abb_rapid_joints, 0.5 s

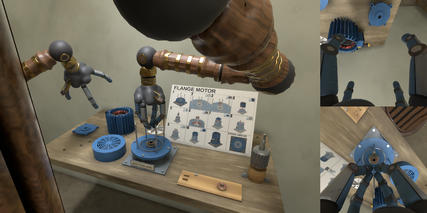R joints 28 67 -95 114 66 -95 -5, 537 11 171, 1 0 -100, -1 100 0, 12, tips 0 -16 179, 16 0 179, 0 16 179, -15 0 178. L joints 86 49 -96 139 19 -95 -8, 609 382 272, 63 22 -74, -60 74 -30, 195, tips 0 110 179, 110 0 179, 0 -110 179, -110 0 179. Torso joints 417. Base. Camera -138 -316 569, 85 35 -39, 37 -93 -2
T_ROB_R: MoveAbsJ [28.5,66.6,-94.6,114.0,66.2,-95.0,-5.3], vmax, fine, tool0;
T_ROB_R: g_MoveTo 11.8;
T_ROB_R: Set_thumb [0.0,-15.8,178.6];
T_ROB_R: Set_index [15.5,-0.3,178.7];
T_ROB_R: Set_middle [0.2,15.6,178.6];
T_ROB_R: Set_ring [-15.1,-0.2,178.3];
T_ROB_L: MoveAbsJ [86.4,49.1,-95.6,139.3,19.3,-94.9,-8.3], vmax, fine, tool0;
T_ROB_L: g_MoveTo 195.4;
T_ROB_L: Set_thumb [0.0,109.7,178.8];
T_ROB_L: Set_index [109.8,0.0,178.8];
T_ROB_L: Set_middle [0.0,-109.8,178.8];
T_ROB_L: Set_ring [-109.8,0.0,178.8];
Set_torso [416.7];
Set_base [0.0,0.0,0.0];

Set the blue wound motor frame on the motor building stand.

T_ROB_R: MoveAbsJ [28.6,67.2,-93.6,114.6,67.5,-96.1,-5.2], vmax, fine, tool0;
T_ROB_R: g_MoveTo 13.3;
T_ROB_R: Set_thumb [0.0,-16.4,178.9];
T_ROB_R: Set_index [16.9,-0.3,179.4];
T_ROB_R: Set_middle [0.2,16.6,179.2];
T_ROB_R: Set_ring [-16.6,-0.2,179.1];
T_ROB_L: MoveAbsJ [84.1,50.1,-94.1,138.0,22.0,-96.3,-9.6], vmax, fine, tool0;
T_ROB_L: Set_thumb [0.0,109.8,178.8];
T_ROB_L: Set_ring [-109.9,0.0,178.8];
Set_base [0.0,-0.1,0.0];
